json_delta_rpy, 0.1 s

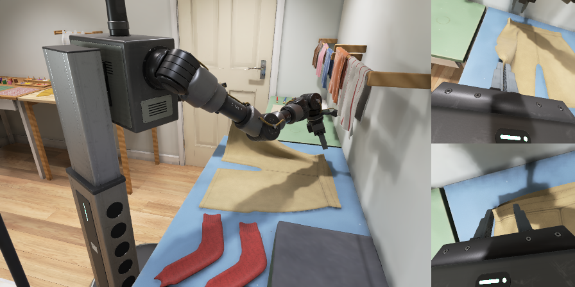R 701 -489 887, 19 -38 -91, -89 -45 0, 41. L 551 -102 968, 38 -75 -54, -89 -46 0, 3. Base. Camera -455 -874 1410, 67 61 -42, 67 -74 0

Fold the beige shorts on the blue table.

{"right": {"position": {"x": 1.5, "y": 2.7, "z": -7.4}, "rotation": {"roll": 2.0, "pitch": 0.8, "yaw": 0.0}, "grip": 0.63}, "left": {"grip": 0.02}}
